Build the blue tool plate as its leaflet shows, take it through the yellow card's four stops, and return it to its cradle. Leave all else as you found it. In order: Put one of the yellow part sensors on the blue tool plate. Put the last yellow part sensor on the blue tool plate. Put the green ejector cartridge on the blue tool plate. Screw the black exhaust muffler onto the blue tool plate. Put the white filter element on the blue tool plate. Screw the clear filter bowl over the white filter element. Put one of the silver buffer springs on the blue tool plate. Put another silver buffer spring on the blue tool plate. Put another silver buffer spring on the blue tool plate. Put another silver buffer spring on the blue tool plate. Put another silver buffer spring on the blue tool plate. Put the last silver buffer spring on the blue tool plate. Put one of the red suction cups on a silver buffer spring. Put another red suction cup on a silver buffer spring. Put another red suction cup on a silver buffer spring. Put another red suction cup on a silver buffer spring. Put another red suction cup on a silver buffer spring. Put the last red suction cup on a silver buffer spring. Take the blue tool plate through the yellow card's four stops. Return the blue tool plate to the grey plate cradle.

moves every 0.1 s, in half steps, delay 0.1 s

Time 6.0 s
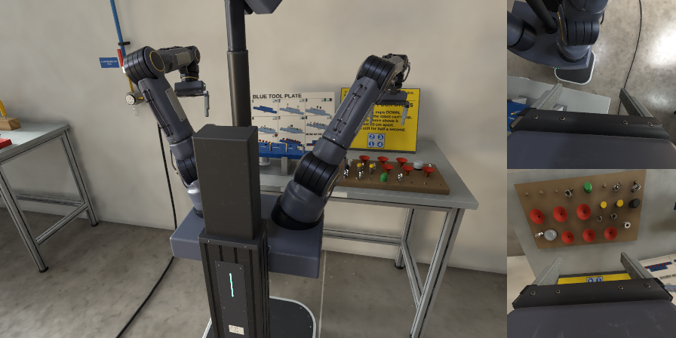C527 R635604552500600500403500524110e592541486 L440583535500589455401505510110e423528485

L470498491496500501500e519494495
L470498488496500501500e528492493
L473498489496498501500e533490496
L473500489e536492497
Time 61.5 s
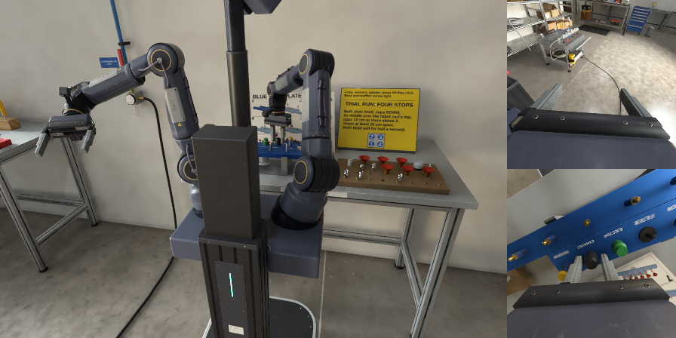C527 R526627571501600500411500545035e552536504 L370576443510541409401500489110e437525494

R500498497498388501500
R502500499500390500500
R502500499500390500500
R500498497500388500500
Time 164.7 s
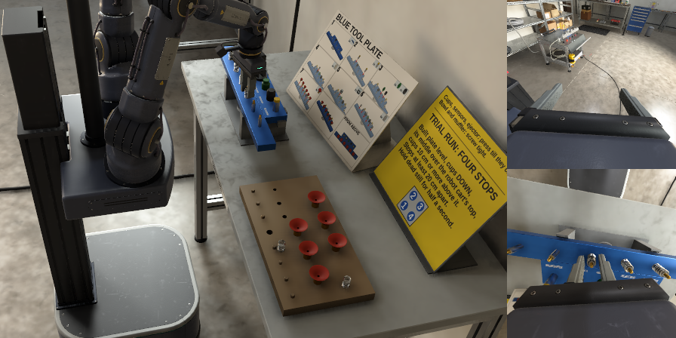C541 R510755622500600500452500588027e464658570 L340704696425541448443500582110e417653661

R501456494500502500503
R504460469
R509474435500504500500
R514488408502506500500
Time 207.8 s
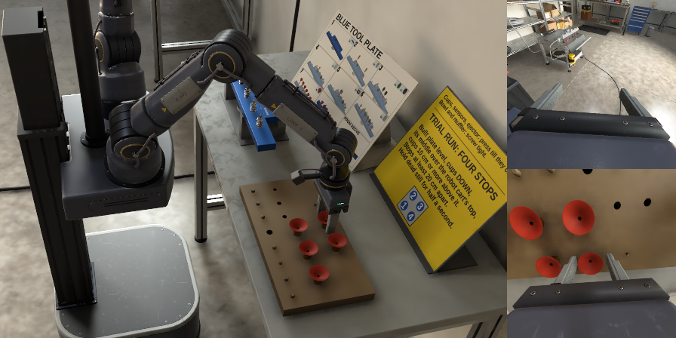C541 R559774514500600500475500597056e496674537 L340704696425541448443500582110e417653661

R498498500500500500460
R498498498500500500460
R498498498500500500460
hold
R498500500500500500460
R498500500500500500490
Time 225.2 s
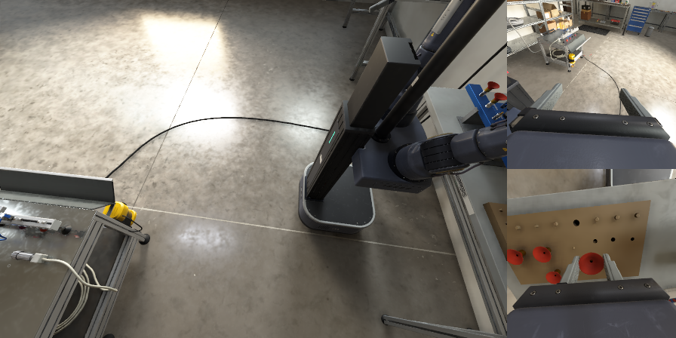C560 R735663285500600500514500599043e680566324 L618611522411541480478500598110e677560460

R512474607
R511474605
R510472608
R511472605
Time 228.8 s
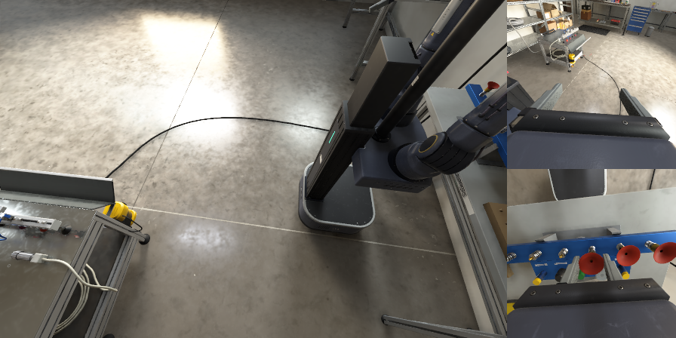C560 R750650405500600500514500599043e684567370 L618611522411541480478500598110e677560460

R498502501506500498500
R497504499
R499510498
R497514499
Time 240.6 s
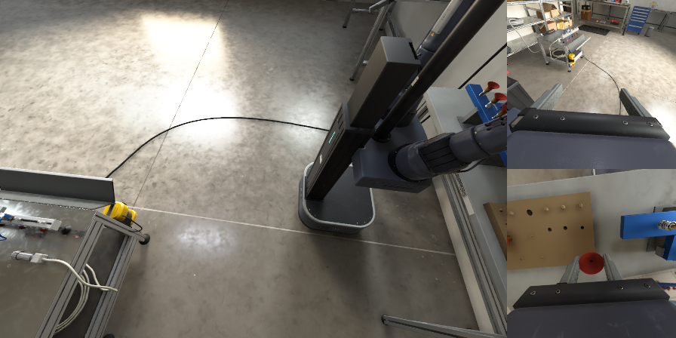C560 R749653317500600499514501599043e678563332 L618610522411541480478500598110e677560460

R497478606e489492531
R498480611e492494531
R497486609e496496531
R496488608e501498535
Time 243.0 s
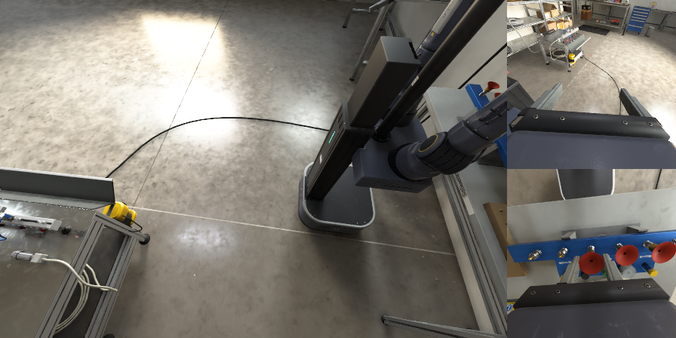C560 R747650388500600500514500599043e680563359 L618611522411541480478500598110e677560460

hold
hold
R499500498503500501500
R500504500506500498500
R500506500
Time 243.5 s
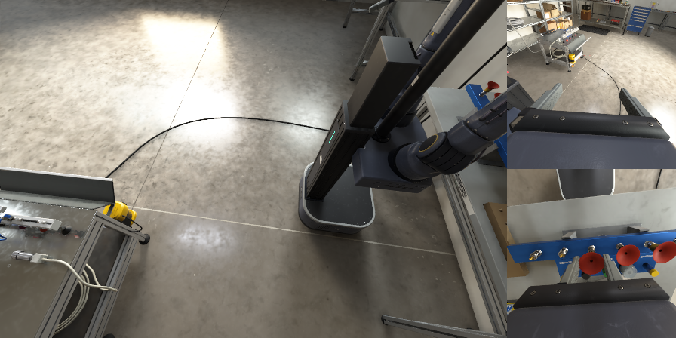C560 R748650388500600500514500599043e680563359 L618611522411541480478500598110e677560460

R497508499
R497514499
R499518498
R498518497
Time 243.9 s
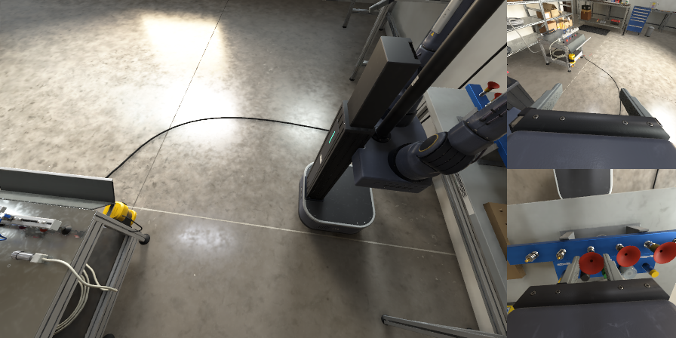C560 R748652388501600502514498599043e681563359 L618611522411541480478500598110e677560460

R498518497
R497516499
R499516498
R499520498
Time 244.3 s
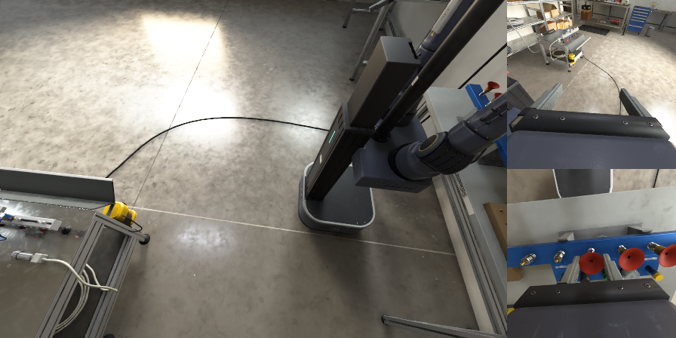C560 R748655388501600503514497599043e682564359 L618611522411541480478500598110e677560460

R499522498
hold
hold
R498514497
R498508497
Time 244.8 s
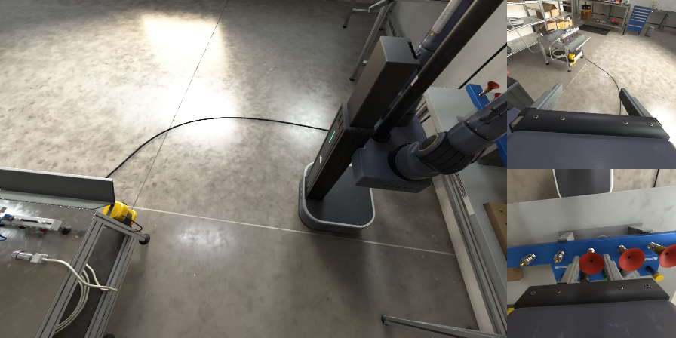C560 R748655388501600502514498599043e682564359 L618611522411541480478500598110e677560460

R498502497
R498498497
R498496497
hold
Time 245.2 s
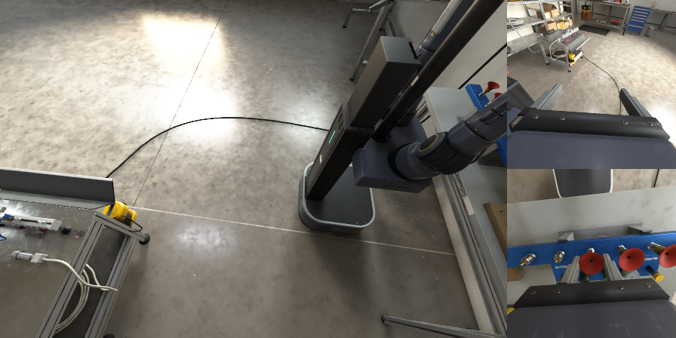C560 R748655388501600502514498599043e682564359 L618611522411541480478500598110e677560460

hold
R498498497
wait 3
R498498497500500500510
R498498497500500500509
hold
hold
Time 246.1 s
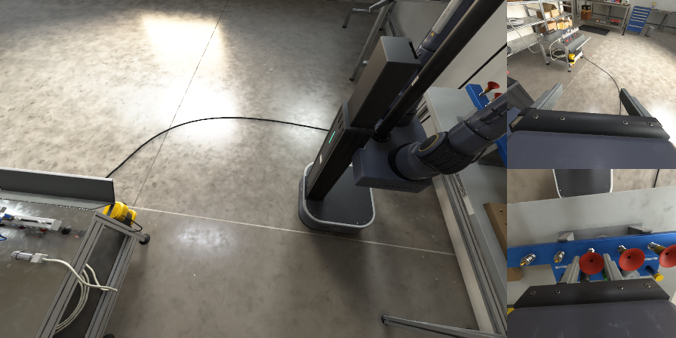C560 R748655388501600502514498599050e682564359 L618610522411541480478500598110e677560460

R498496501
R498490501
R497480499
R498472497
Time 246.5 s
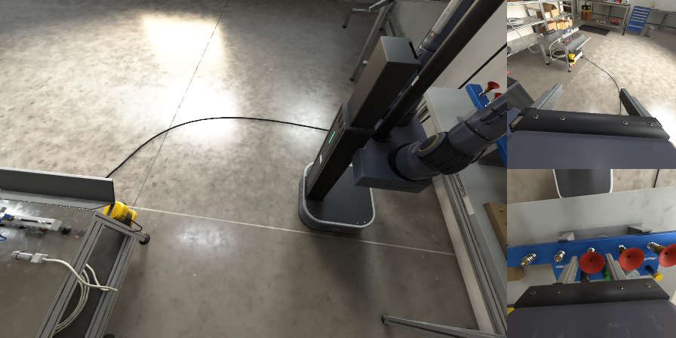C560 R748654388501600502514498599052e681564359 L619611522411541480478500598110e677560460

R497470485500500500504
R495474458
R491482430
R486494404
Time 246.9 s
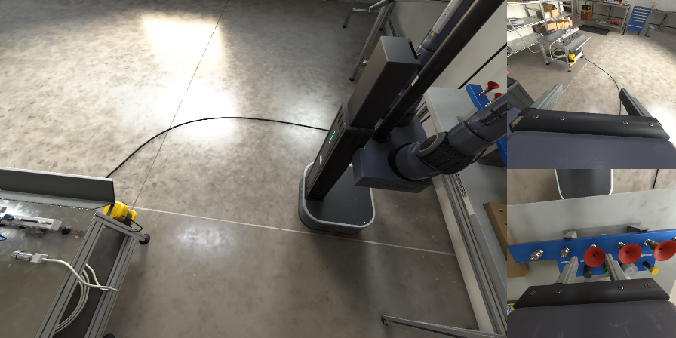C560 R747649385501600502514498599052e679562356 L618611522411541480478500598110e677560460

R485504395
R485510388
R486514390498500501500
R486514390
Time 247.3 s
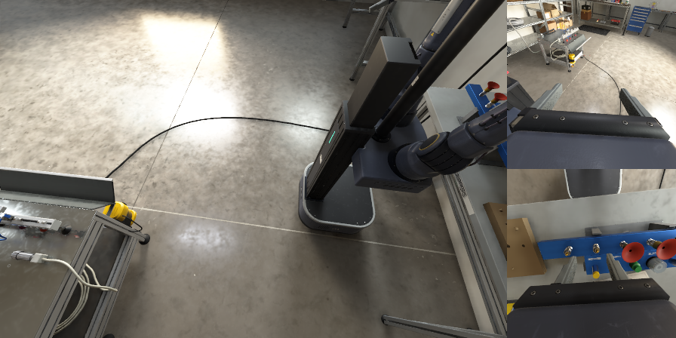C560 R745649365501600503514497599056e674561344 L618611522411541480478500598110e677560460

R486514393
R484514391
R485516388
R486514390
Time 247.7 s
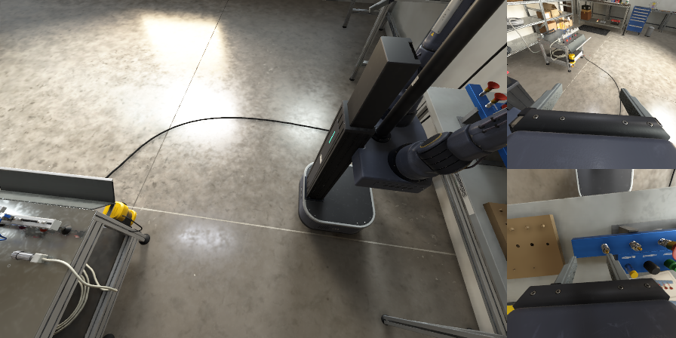C560 R742652342500600502514498599056e671561334 L618610522411541480478500598110e677560460

R486514393
R484516391e502504484
R486516390497500499500
R487514392
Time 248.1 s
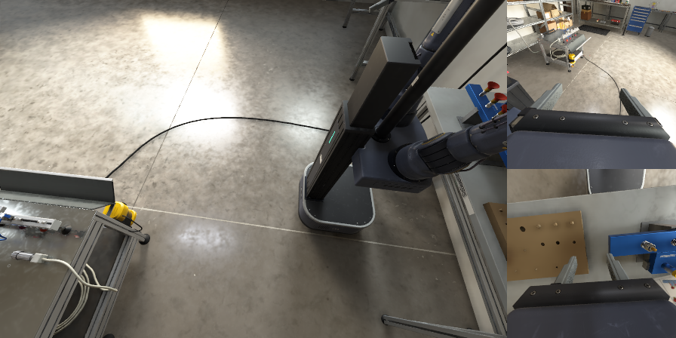C560 R739655319500600502514498599056e670562329 L618610522411541480478500598110e677560460

R486514393
R484516391498500501500
R486514393
R487514394
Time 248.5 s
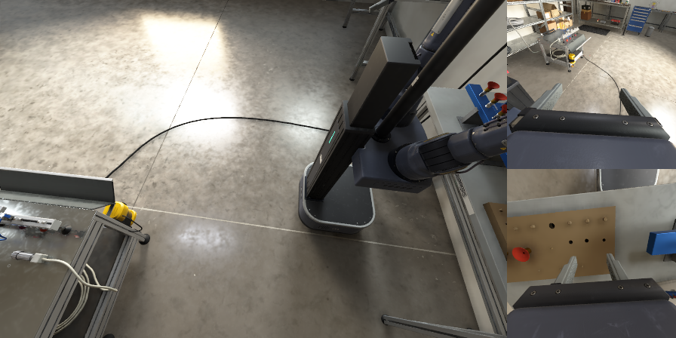C560 R736659297500600501514499599056e674563326 L618610522411541480478500598110e677560460

R486514393
R486514393
R486514393
R487516392497500499500
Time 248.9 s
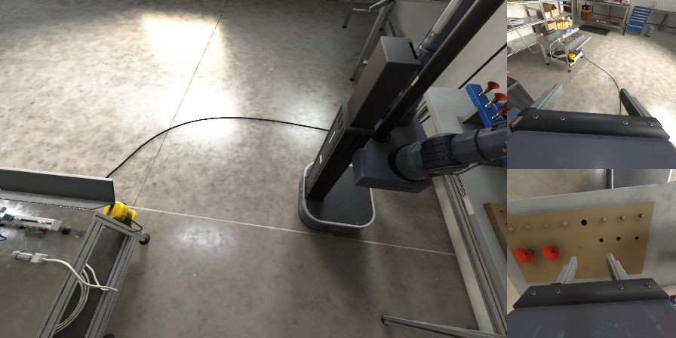C560 R733662275500600501514499599056e682567320 L618610522411541480478500598110e677560460

R488518401
R490520421
R492522448e528526477
R495522474
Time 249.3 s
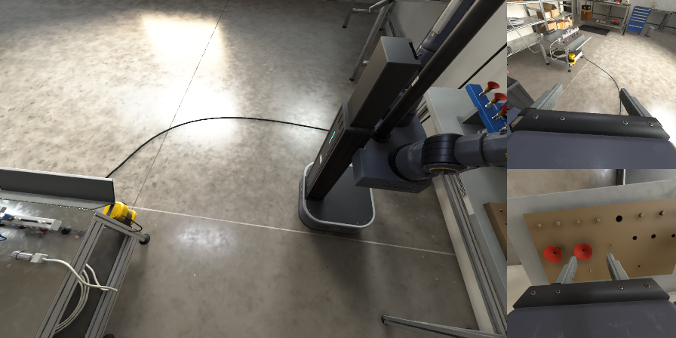C560 R731666255500600501514499599056e690574312 L618610522411541480478500598110e677560460

R497520492
R498514501
R498506501
hold
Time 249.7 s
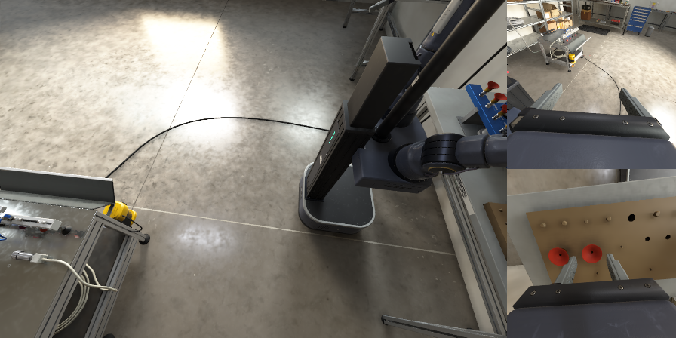C560 R731670251500600500514500599056e693577310 L618610522411541480478500598110e677560460

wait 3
R499498503
R498498504
R498498504
hold
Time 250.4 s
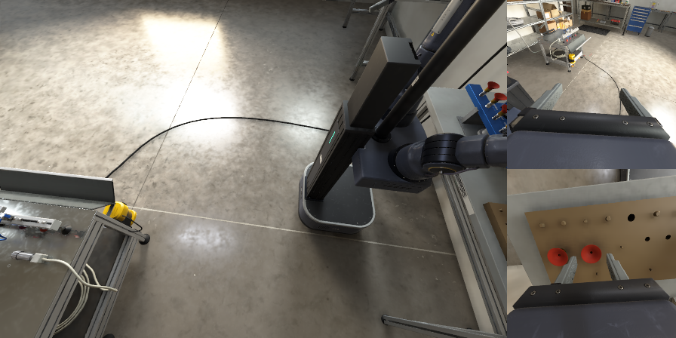C560 R731670251500600500514500599056e693577310 L618610522411541480478500598110e677560460

hold
R500510500
R497524499
R497538499
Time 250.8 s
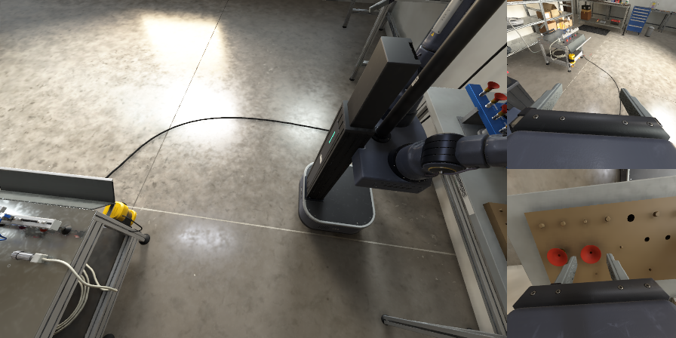C560 R731671252500600500514500599056e693577310 L618610522411541480478500598110e677560460

R498542501
R498536501
R498524501
R498510501
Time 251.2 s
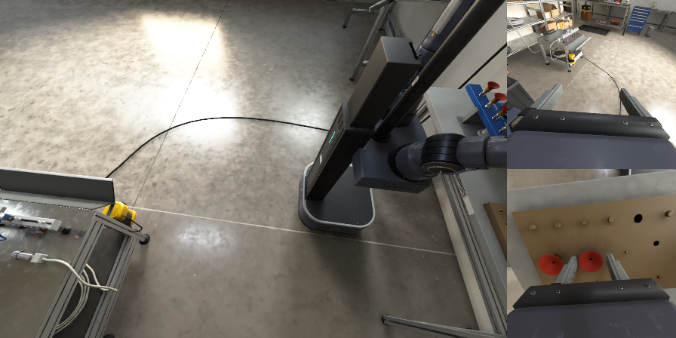C560 R731679251500600500514500599056e695580308 L619610522411541480478500598110e677560460

hold
hold
R497498499500500500460
R497500499500500500460
R500500500500500500460
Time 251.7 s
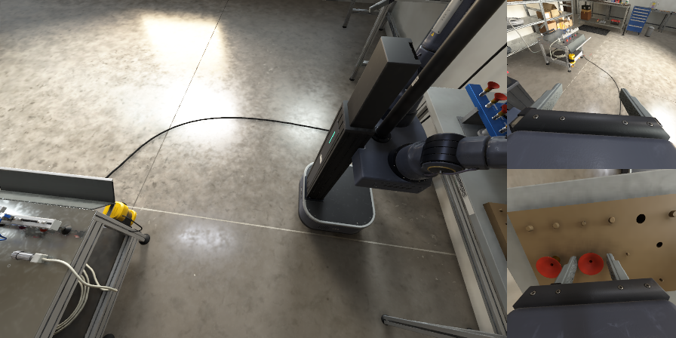C560 R731680251500600500514500599056e696580308 L618610522411541480478500598110e677560460

R500500500500500500460
R498498501500500500490
R498498501499500498490
R498498501499500498490
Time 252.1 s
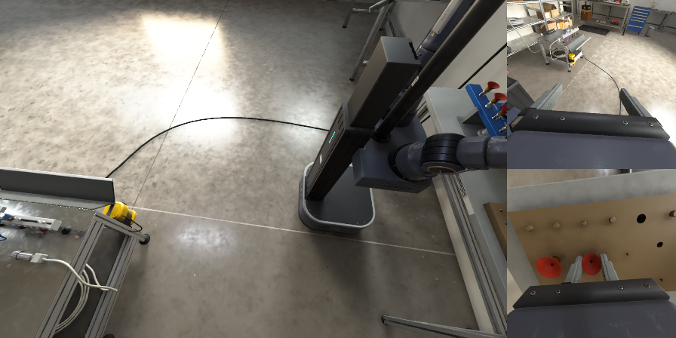C560 R731680251500600500514500599033e696580308 L618610522411541480478500598110e677560460

R498500501500500500490
R498500501500500500490
R498500501500500500490
R498500501500500500490
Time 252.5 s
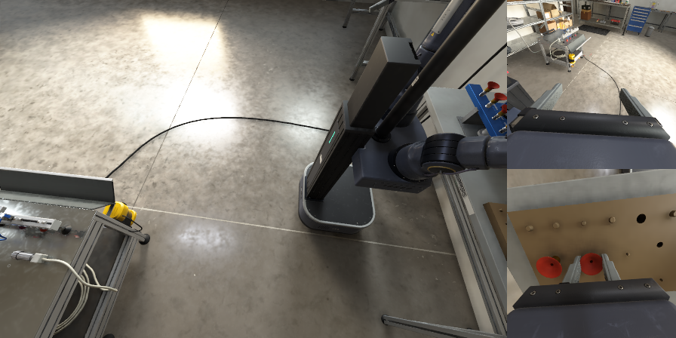C560 R731680251500600500514500599038e696580308 L618610522411541480478500598110e677560460

R498500501500500500490
R498500501500500500490
R498500501500500500490
hold
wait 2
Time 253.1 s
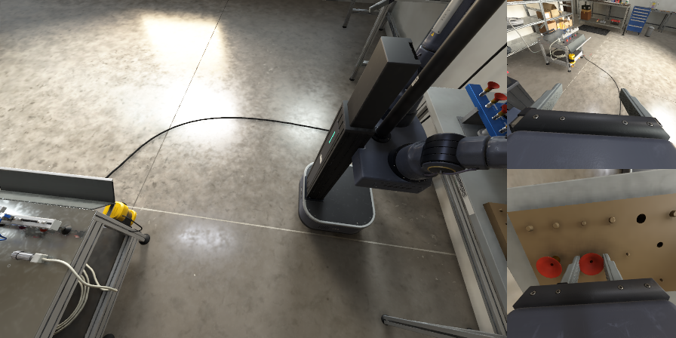C560 R731680251500600500514500599042e696580308 L618610522411541480478500598110e677560460

R498484501
R498468501
R500450500
R500442504
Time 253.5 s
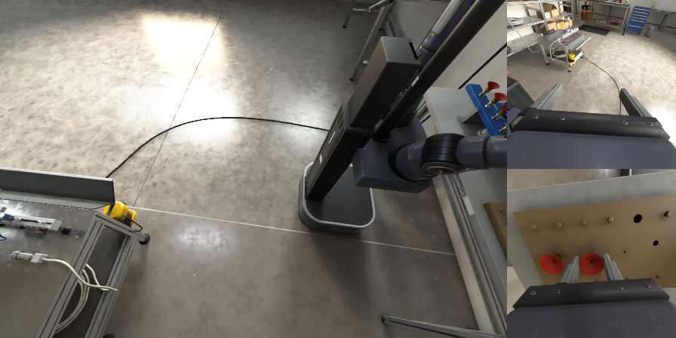C560 R731677252500600500514500599043e695579309 L618610522411541480478500598110e677560460

R503442527
R502452556
R508464586
R511472605
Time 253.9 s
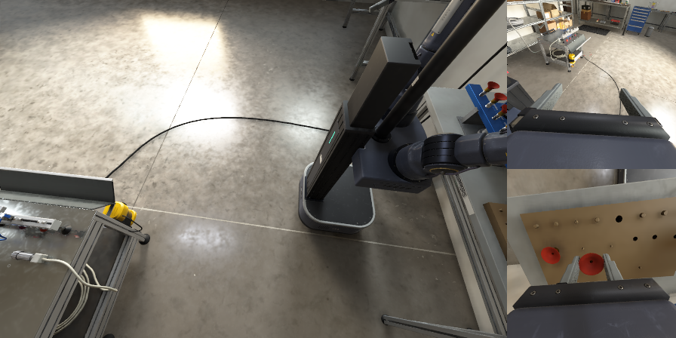C560 R731666259500600500514500599043e689573313 L618610522411541480478500598110e677560460

R512476611e459466548
R510476612
R513476616
R512476614
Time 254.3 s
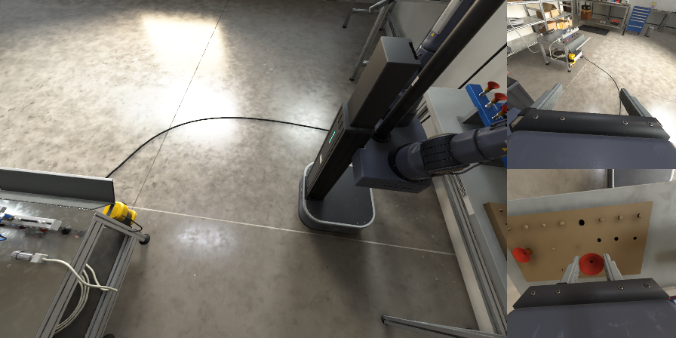C560 R734661282500600499514501599043e680566323 L618610522411541480478500598110e677560460

R512478611
R510478612
R510476612
R513476616
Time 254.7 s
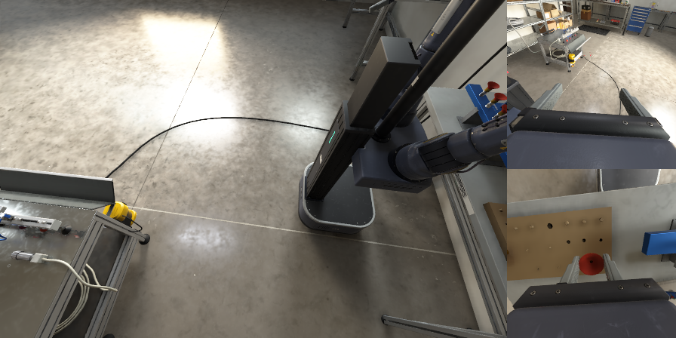C560 R737656306500600499514501599043e671563327 L618610522411541480478500598110e677560460

R512476611
R512478611
R512478611
R512478614e508496538
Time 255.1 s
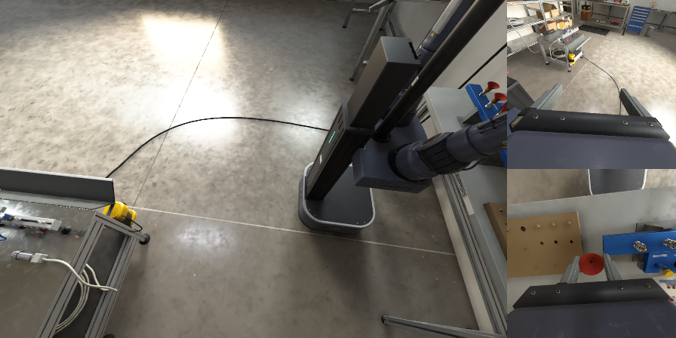C560 R740652329500600499514501599043e668561330 L618610522411541480478500598110e677560460

R510480612
R512482611
R512484614
R512486611
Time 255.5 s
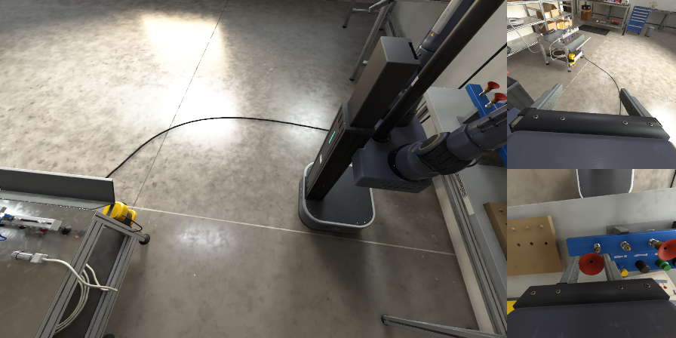C560 R743648353500600499514501599043e671561338 L618610522411541480478500598110e677560460

R509494592
R506504565
R504514536
R500520512
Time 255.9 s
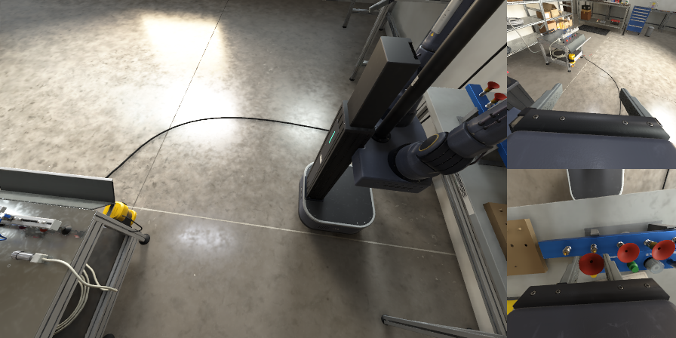C560 R745647371500600499514501599043e675561347 L618611522411541480478500598110e677560460

R499516498
R498508497
hold
hold
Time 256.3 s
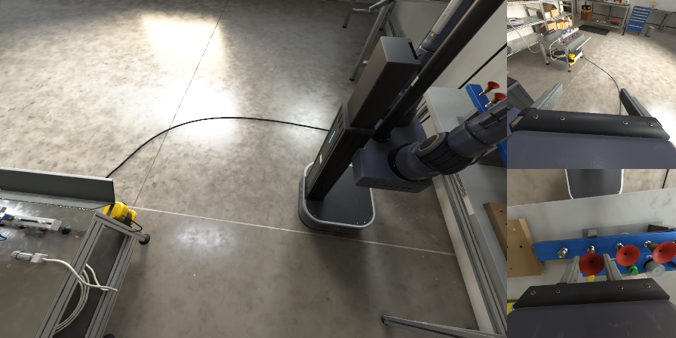C560 R745650371500600500514500599043e676561349 L618611522411541480478500598110e677560460

hold
hold
hold
R498500497
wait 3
R499500498504500500500
R500502500506500498500
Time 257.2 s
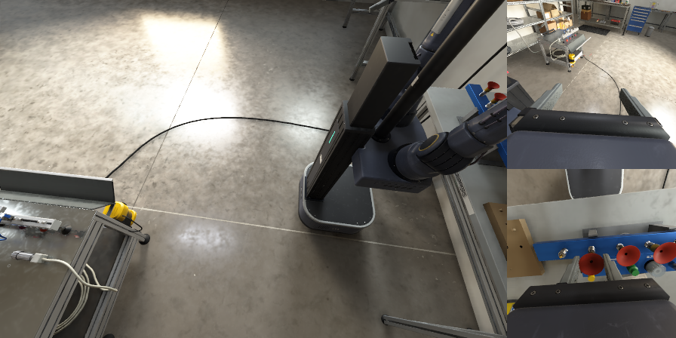C560 R745650371500600500514500599043e676561349 L618611522411541480478500598110e677560460

R499506498504500500500
R499510498
R499514498
R497516499
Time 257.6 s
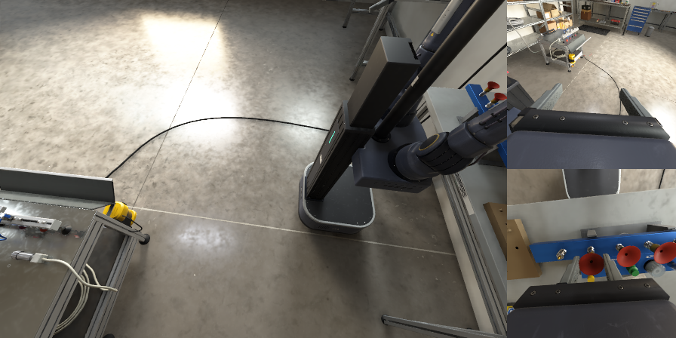C560 R745652371500600503514497599043e677562348 L618611522411541480478500598110e677560460

R497518499
R499518498
R499516498
R499516498
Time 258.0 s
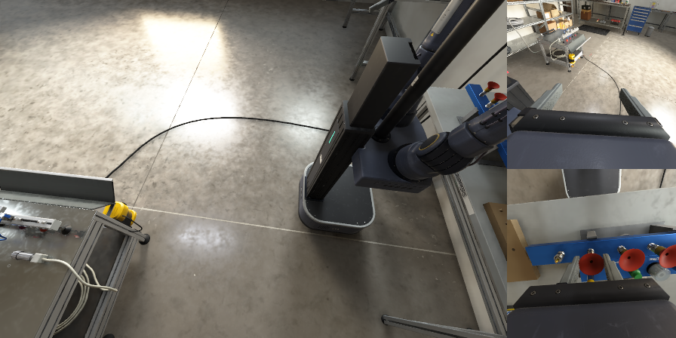C560 R745655371500600503514497599043e678562349 L618610522411541480478500598110e677560460

R499520498
R499522498
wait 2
R498514497
R498508497
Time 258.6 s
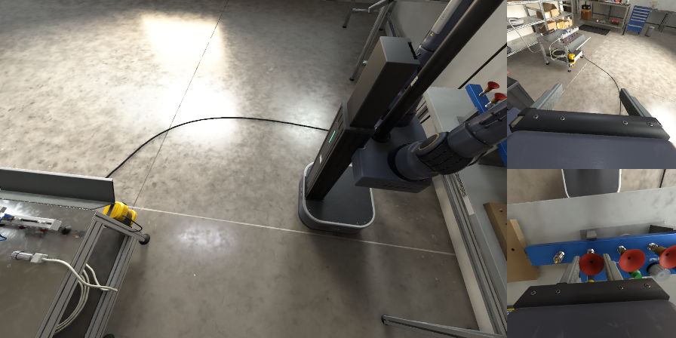C560 R745655371501600503514497599043e678562349 L618611522411541480478500598110e677560460

R499502498
R499498498
R499496498
hold
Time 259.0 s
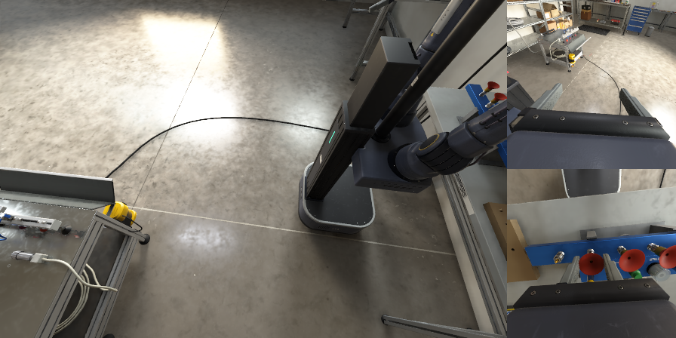C560 R745655371500600503514497599043e678562349 L618611522411541480478500598110e677560460

hold
R499498498
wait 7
R499500498500500500510
R499500498500500500509
hold
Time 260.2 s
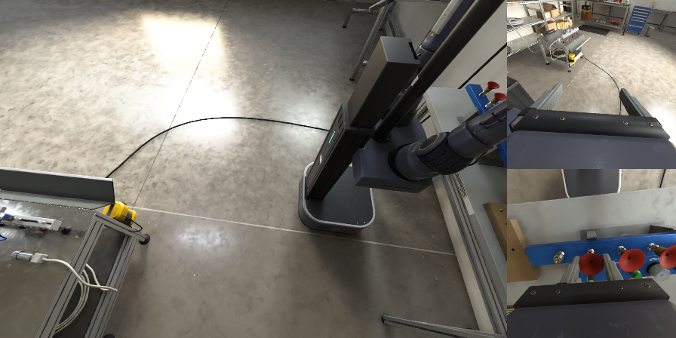C560 R745655371500600503514497599045e678562349 L618610522411541480478500598110e677560460

hold
R497496499
R497488499
R499480498
R498472497
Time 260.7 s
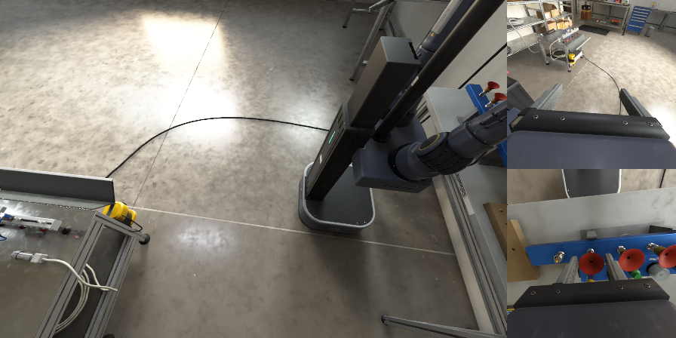C560 R745655371500600503514497599052e678562349 L618611522411541480478500598110e677560460

R498470489502500499504
R494472466
R491480434500500500500
R489492409
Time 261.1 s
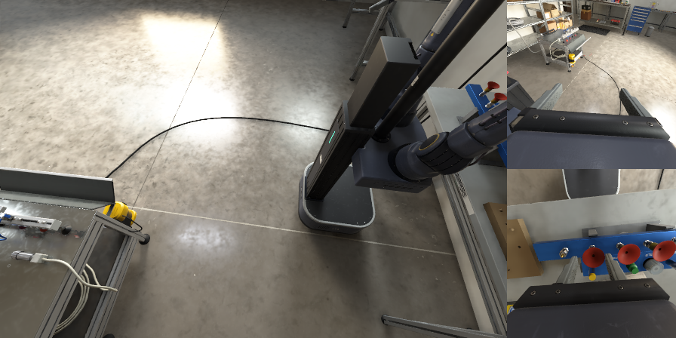C560 R745649368501600503514497599052e675561345 L618611522411541480478500598110e677560460

R486504397498500501500
R484510391
R486512390
R486514390
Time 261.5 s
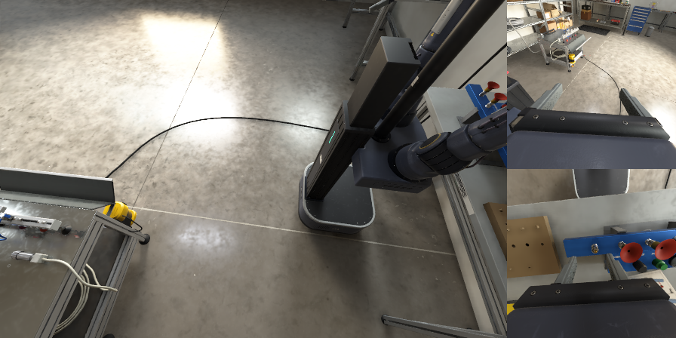C560 R742649348500600503514497599056e670561336 L618610522411541480478500598110e677560460

R486516390
R484516391
R486514390497500499500
R486514390
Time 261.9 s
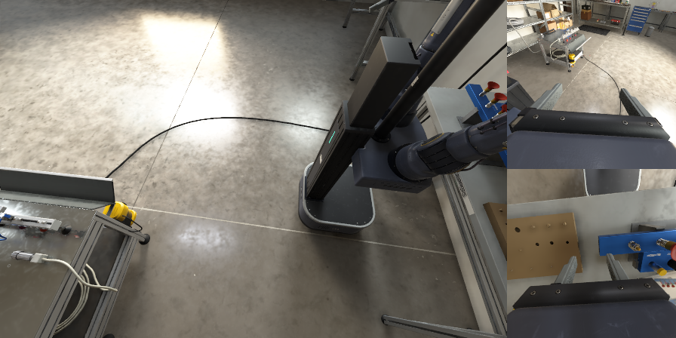C560 R739652326500600503514497599056e668562329 L618610522411541480478500598110e677560460

R487514392e515504493
R486514393
R487514394
R484514391
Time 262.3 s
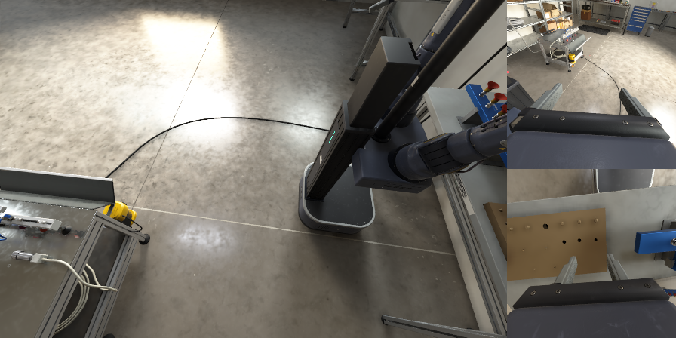C560 R737655303500600502514498599056e671563326 L618610522411541480478500598110e677560460

R487514392498500501500
R486516390
R486516393497500499500
R484514391
